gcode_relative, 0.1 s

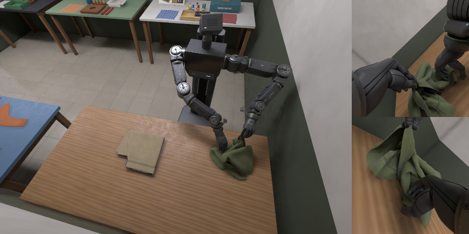R 552 266 25, 11 9 -99, 75 64 14, 34, tips 13 16 104, 17 62 106, 3 63 106, -10 63 102, -23 65 92. L 509 365 141, 46 -8 -88, -87 15 -47, 0, tips 13 -34 106, 19 -43 106, 2 -39 106, -11 -38 102, -23 -39 92. Base. Camera 1081 147 1045, -53 -21 -82, -31 95 -4

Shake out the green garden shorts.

T1 G91 G1 X-0.4 Y0.0 Z-1.9 A0.0 B0.0 C0.0 S33.7
